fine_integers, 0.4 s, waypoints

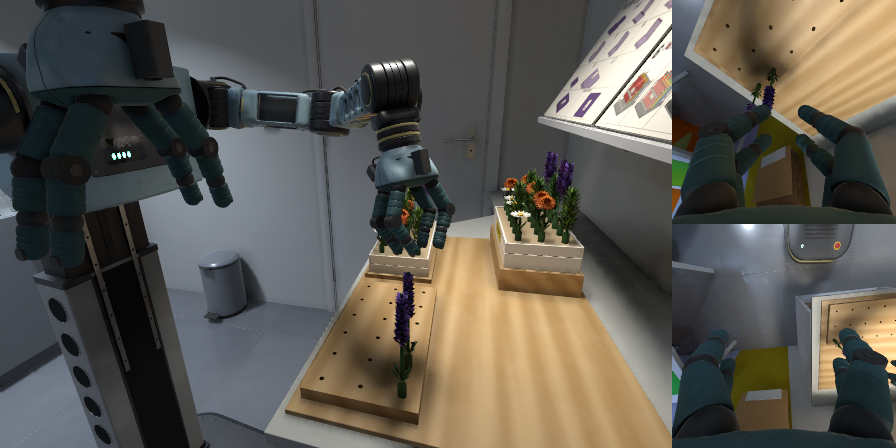R 439 -252 346, 0 0 -100, 0 100 0, 112, tips 19 -66 131, 19 66 131, -19 66 131, -19 -66 131. L 587 41 225, 22 -18 -96, 64 77 0, 28, tips 19 22 131, 19 -22 131, -19 -22 131, -19 22 131. Base. Camera 685 -422 413, -41 85 -32, 91 42 -6
43872,-25182,34614,-7,-31404,23,11170,1858,-6588,13114,1857,6572,13120,-1857,6571,13121,-1857,-6573,13120,58674,4084,22491,9671,26936,-1423,2771,1866,2192,13074,1857,-2198,13076,-1857,-2164,13115,-1857,2154,13103,0,0,0

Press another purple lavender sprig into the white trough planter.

43863,-25250,34599,-6,-31401,6,11170,1858,-6583,13116,1857,6567,13123,-1857,6567,13123,-1857,-6567,13123,59230,-38,21598,9637,26862,-1433,2786,1866,2112,13066,1857,-2127,13066,-1857,-2199,13123,-1857,2102,13071,-3,-8,1
